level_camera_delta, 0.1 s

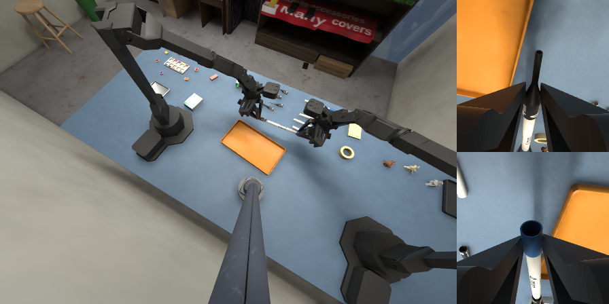R 285 542 295, -43 87 23, -44 2 -90, 13. L 128 545 373, 46 85 -26, 43 4 90, 11. Camera 642, 0 93 36, 100 0 0

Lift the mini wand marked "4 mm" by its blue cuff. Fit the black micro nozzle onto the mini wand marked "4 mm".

R500500500500500500496 L503501499500500500496
